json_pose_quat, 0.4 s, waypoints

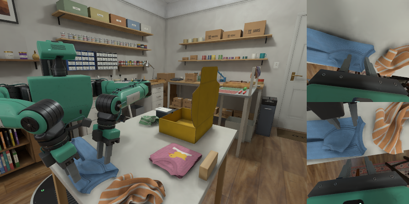R 701 -110 74, -3 21 -98, 98 18 1, 40. L 666 3 59, 3 -20 -98, 99 17 -1, 40. Base. Camera 1152 -174 401, -72 64 -25, 66 75 0
{"right": {"position": [0.701, -0.110, 0.074], "rotation": [0.080, -0.636, -0.765, -0.070], "gripper": 0.040}, "left": {"position": [0.666, 0.003, 0.059], "rotation": [0.075, 0.642, 0.760, -0.067], "gripper": 0.040}, "base": [0.000, 0.000, 0.000]}

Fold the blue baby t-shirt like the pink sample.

{"right": {"position": [0.701, -0.074, 0.062]}, "left": {"position": [0.681, 0.039, 0.053], "rotation": [0.074, 0.642, 0.760, -0.067]}}
